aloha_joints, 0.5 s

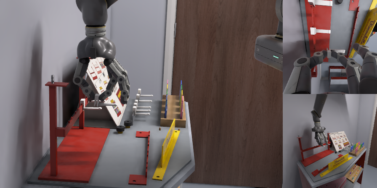R joints -24 54 -37 84 17 67 152, 677 5 209, -5 0 -100, -97 22 5, 8, tips 0 -20 174, 30 80 178, 0 11 178, -30 80 178. Torso joints 922. Base. Camera 775 1271 564, -17 -95 -27, -99 17 4
[-0.420, 0.940, -0.639, 1.471, 0.299, 1.163, 2.658, 0.05, 0.000, -0.020, 0.174, 0.030, 0.080, 0.178, 0.000, 0.011, 0.178, -0.030, 0.080, 0.178, 0.922, 0.000, 0.000, 0.000]

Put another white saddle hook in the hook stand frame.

[-0.348, 1.074, -0.630, 1.189, 0.256, 1.313, 2.676, 0.00, 0.000, -0.017, 0.173, 0.030, 0.081, 0.178, 0.000, 0.006, 0.176, -0.030, 0.081, 0.178, 0.922, 0.000, 0.000, 0.000]
